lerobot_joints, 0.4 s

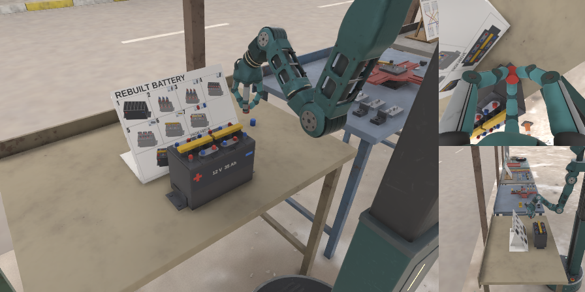R joints 4 7 120 14 -89 162, 453 -2 188, 1 -1 -100, -95 -31 -1, 15, tips 0 -15 151, 14 8 151, -15 8 151. Torso joints 828. Base. Camera -263 576 664, 68 -45 -57, -55 -84 1
{"j1.pos": 4.1, "j2.pos": 6.9, "j3.pos": 120.4, "j4.pos": 13.8, "j5.pos": -89.0, "j6.pos": 162.2, "grip.pos": 10, "thumb_x.pos": 0.0, "thumb_y.pos": -14.7, "thumb_z.pos": 151.0, "index_x.pos": 13.7, "index_y.pos": 7.9, "index_z.pos": 151.1, "middle_x.pos": -14.6, "middle_y.pos": 8.4, "middle_z.pos": 151.2, "t1.pos": 827.7, "forward.pos": 0.0, "left.pos": 0.0, "turn_left.pos": 0.0}

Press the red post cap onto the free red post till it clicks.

{"j1.pos": -10.3, "j2.pos": 6.9, "j3.pos": 129.2, "j4.pos": 14.0, "j5.pos": -98.0, "j6.pos": 164.8, "grip.pos": 21, "thumb_x.pos": 0.0, "thumb_y.pos": 17.1, "thumb_z.pos": 129.2, "index_x.pos": -23.6, "index_y.pos": -14.0, "index_z.pos": 116.5, "middle_x.pos": 23.5, "middle_y.pos": -13.6, "middle_z.pos": 116.2, "t1.pos": 827.7, "forward.pos": 0.1, "left.pos": 0.0, "turn_left.pos": 0.0}
